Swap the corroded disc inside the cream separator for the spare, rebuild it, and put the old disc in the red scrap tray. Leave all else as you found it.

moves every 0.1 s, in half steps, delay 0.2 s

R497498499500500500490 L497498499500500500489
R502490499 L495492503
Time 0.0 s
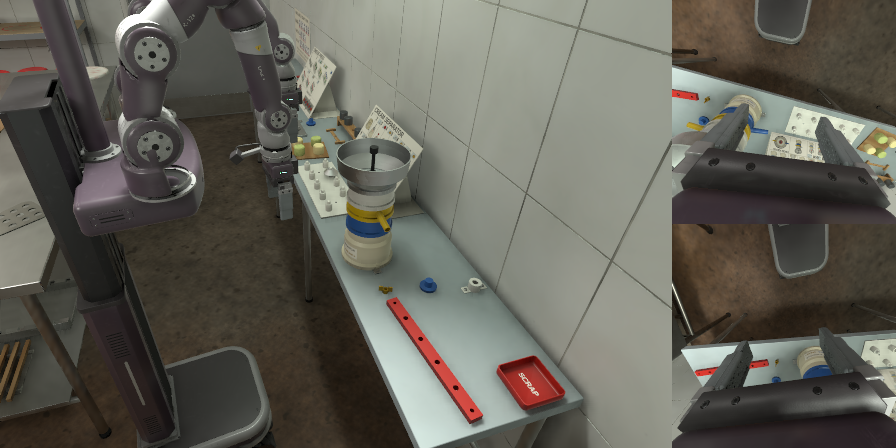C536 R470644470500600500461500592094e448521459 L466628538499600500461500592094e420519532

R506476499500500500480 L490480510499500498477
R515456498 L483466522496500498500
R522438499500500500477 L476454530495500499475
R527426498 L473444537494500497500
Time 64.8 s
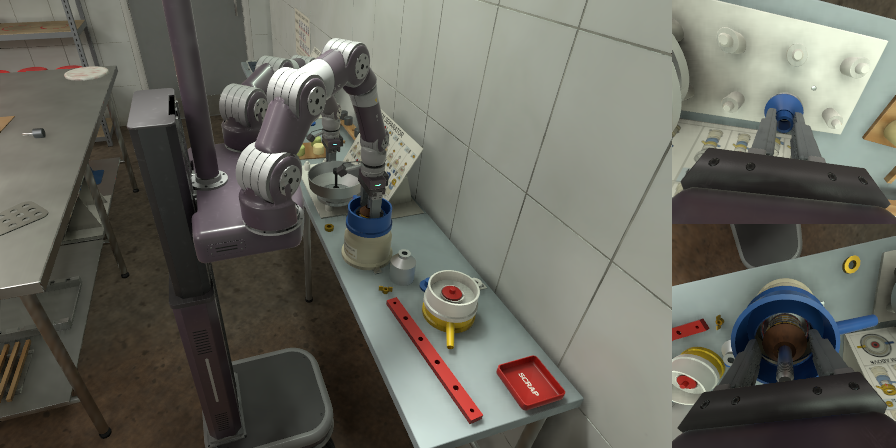C536 R529680519500600499470501595068e506564489 L497709642500600500470500595023e476600599

L499496498500500500540
L499496498500500500540
hold
R499498498501500502491
hold
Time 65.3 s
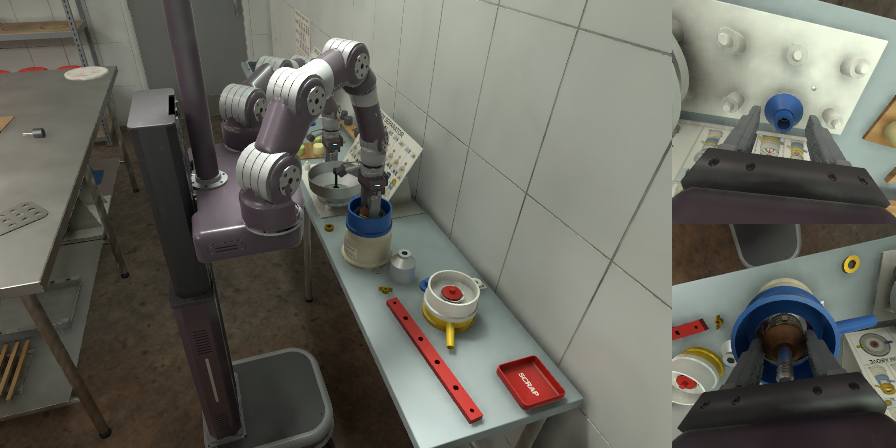C536 R529680519501600500470500595059e506564489 L497709642500600500470500595068e476601599

R499498498500500500500
hold
hold
R498480497
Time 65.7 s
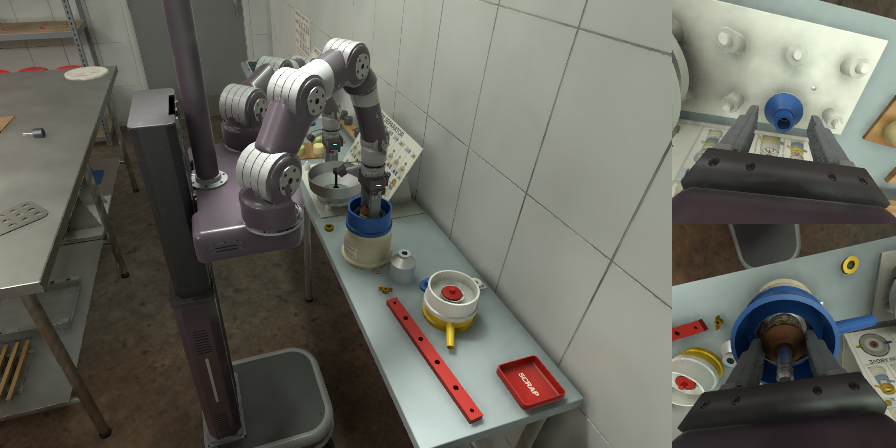C536 R529680520500600500470500595059e506564489 L497709642500600500470500595069e476601599

R498460497
R499436498
R500422496
R499418491
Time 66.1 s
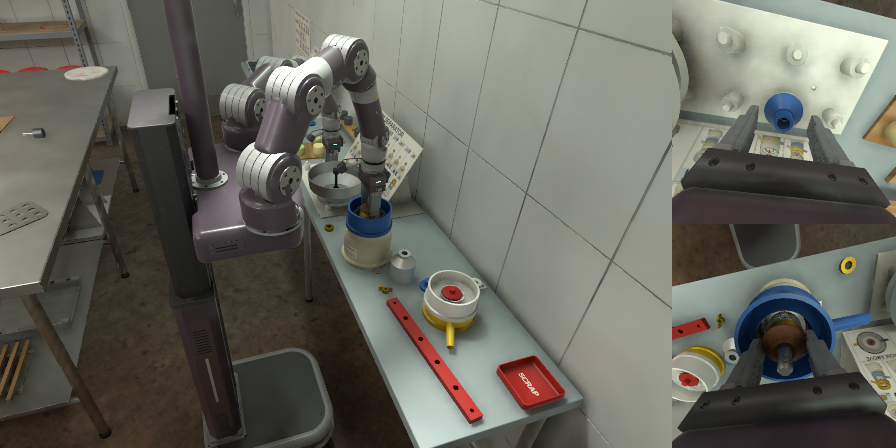C536 R529675519500600500470500595059e504558486 L497709642500600500470500595069e476601599

R501424486
R504448467
R508476447
R512504426
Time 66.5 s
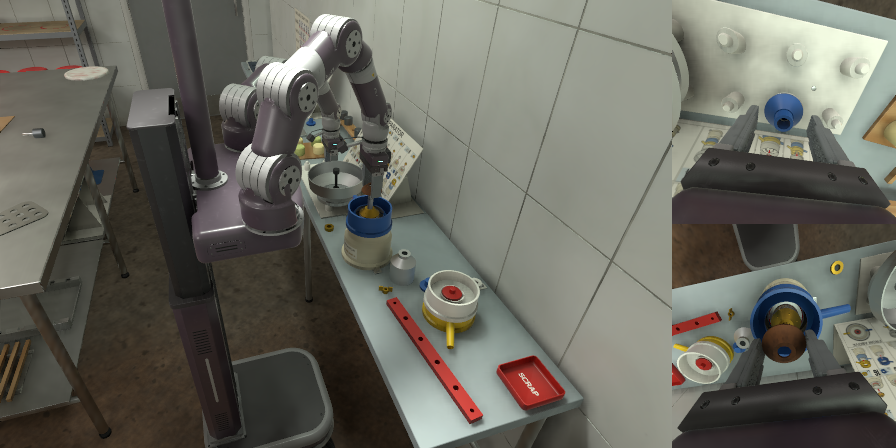C536 R529660518500600501470500595059e501550481 L497709642500600500470500595069e476601599

R514524409
R515532399
R518532395
R518532395
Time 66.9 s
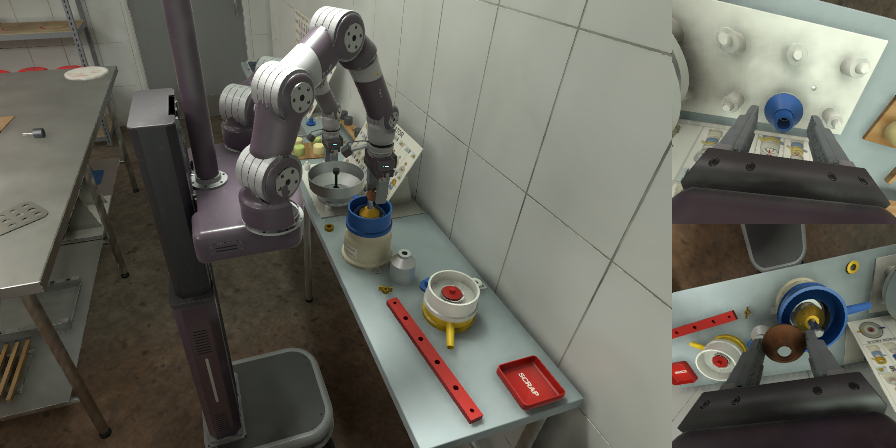C536 R532660501500600501470499595059e503546471 L497709642500600500470500595069e476601599

R516532396
R516534396
R518534395
R518534395
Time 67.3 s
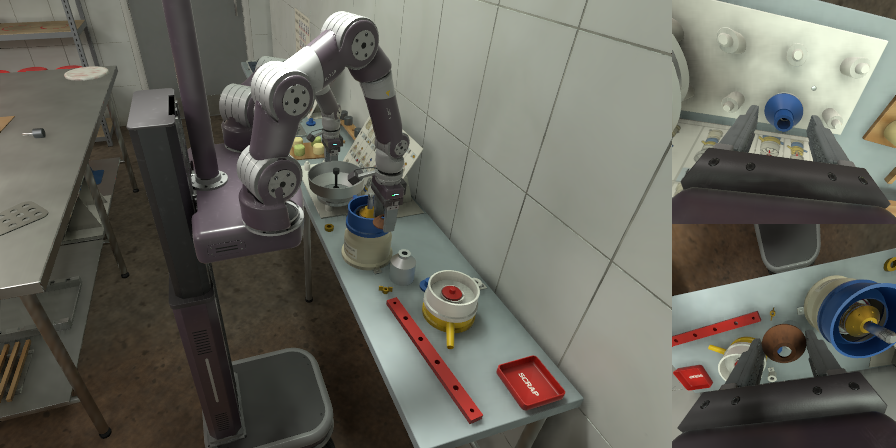C536 R536668479500600501470499595059e510548461 L497709642500600500470500595069e476601599

R518534395
R518534395
R518532395
R518534395
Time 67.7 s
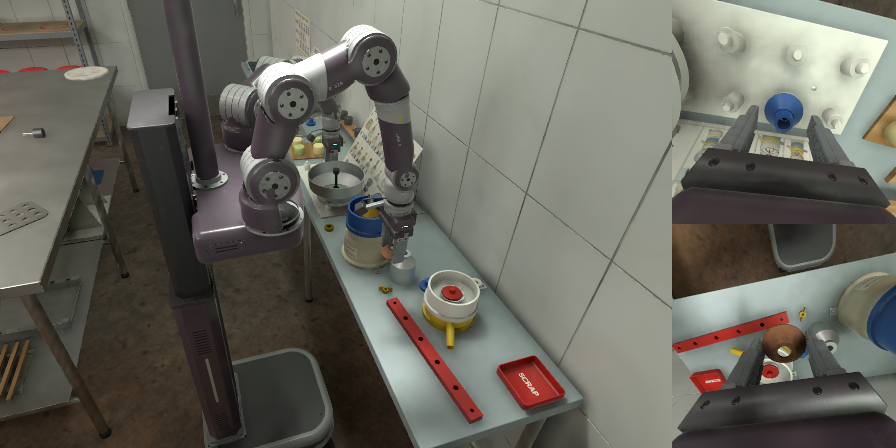C536 R540675456500600501470499595059e518553448 L497709642500600500470500595069e476601599

R519534394
R519534394
R518534395
R518534395
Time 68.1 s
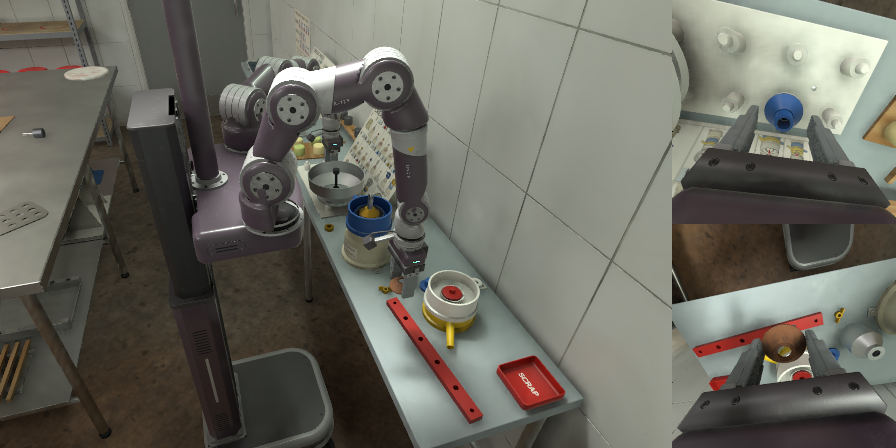C536 R544683434500600501470499595059e524559433 L497709642500600500470500595069e476601599

R519534394
R519536394
R517540398
R517552409
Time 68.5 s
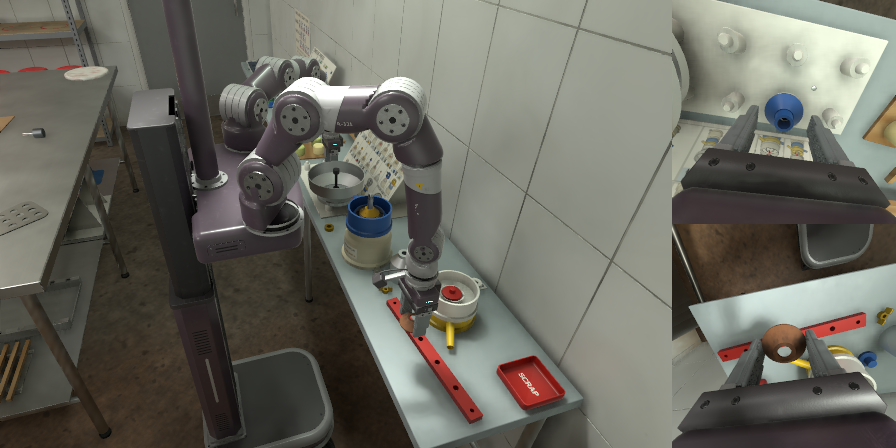C536 R548690411500600501470499595059e527568417 L497708642500600500470500595069e476601599

R514566425
R508568449
R503562473
R502544487
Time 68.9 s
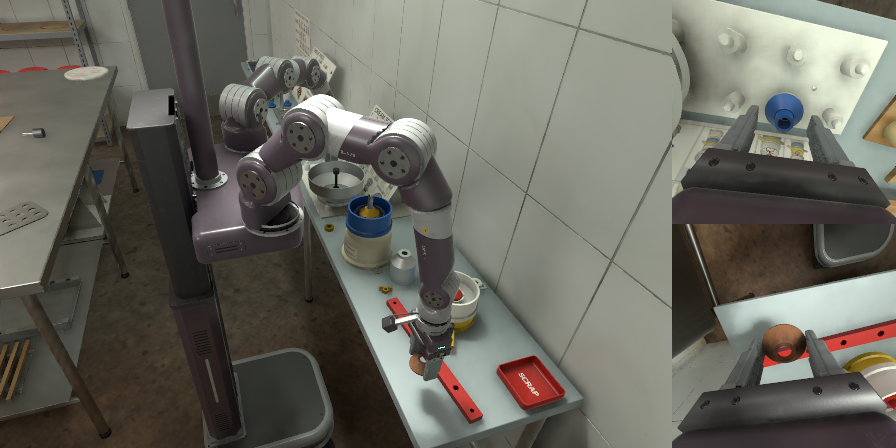C536 R551703393500600500470499596059e530582405 L497708642500600500470500595069e476601599

R500528496
R499514498
hold
R500500500
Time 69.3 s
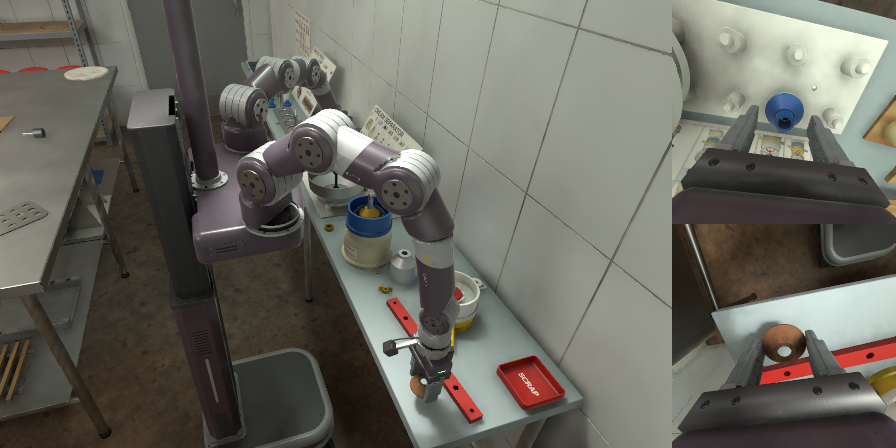C536 R552711391500600500470500595059e531588404 L497708642500600500470500595069e476601599

hold
hold
R497500499
R497502499 L499502498
R497512499 L499514498
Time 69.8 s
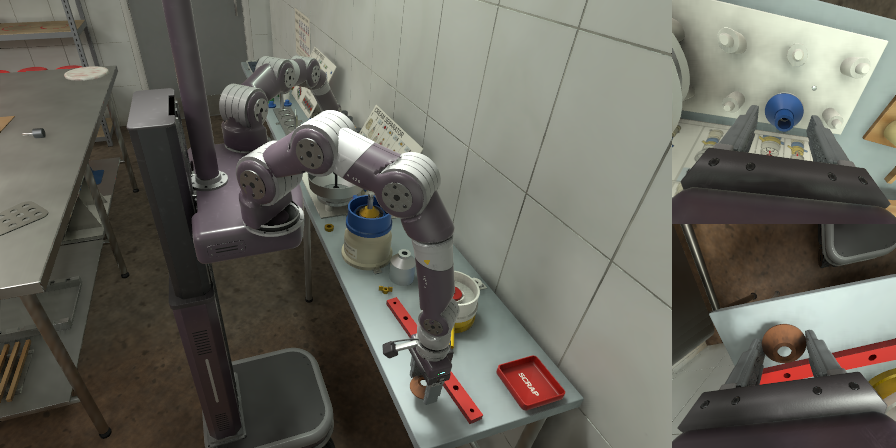C536 R552712391500600499470501595059e531589404 L497708642500600500470500595069e476601599

R496524500 L500528500
R497530499 L498534501
R497530499 L497530499
R497526499 L499516498
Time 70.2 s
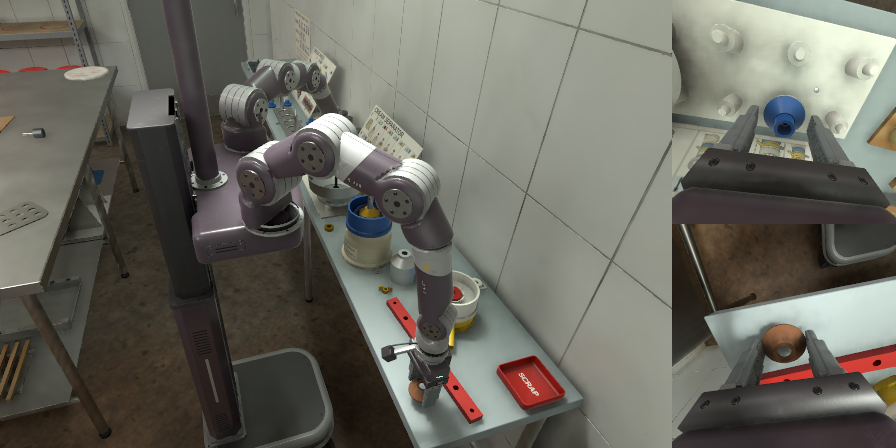C536 R552717391500600500470500595059e532593403 L497714642500600499470500595069e476607599

R499520498 L499504498
R499510498
hold
hold
